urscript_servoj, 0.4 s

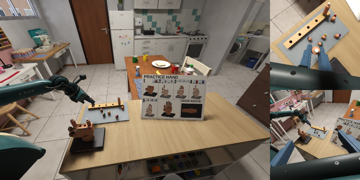R joints 55 68 1 138 -62 68 9, 299 -150 516, 42 84 -35, 90 -43 3, 110. L joints 57 85 -69 103 -89 49 -12, 475 422 161, 46 -22 -86, -45 -89 -1, 17. Torso joints 439. Base. Camera 112 27 582, 77 25 -59, 31 -95 0
servoj([0.9646, 1.1850, 0.0193, 2.4057, -1.0819, 1.1793, 0.1566]) # right
rq_move(0) # right
servoj([0.9967, 1.4878, -1.1979, 1.7891, -1.5595, 0.8536, -0.2109]) # left
rq_move(216) # left
set_torso([0.439])
set_base([0.000, 0.000, 0.0000])

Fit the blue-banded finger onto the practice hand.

servoj([0.9683, 1.1854, 0.0168, 2.4047, -1.0819, 1.1798, 0.1576]) # right
servoj([0.9978, 1.7370, -1.1983, 2.0130, -1.1416, 0.9775, -0.8988]) # left
rq_move(254) # left
set_base([0.000, 0.000, -0.0001])
